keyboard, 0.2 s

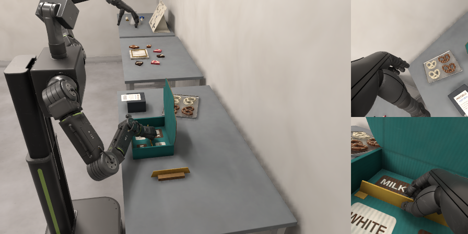R -110 918 1245, 0 86 50, 98 -10 17, 0, tips 12 33 104, 20 45 105, 5 45 105, -8 36 47, -18 35 43. L -246 436 1606, 0 100 0, -99 0 -17, 81, tips 13 10 103, 18 -89 104, 3 -90 105, -11 -90 102, -24 -88 86. Base. Camera 945, 1 54 84, 100 -3 0

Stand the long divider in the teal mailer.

R> thumb 0 -2 0 index 0 1 0 middle 0 2 1
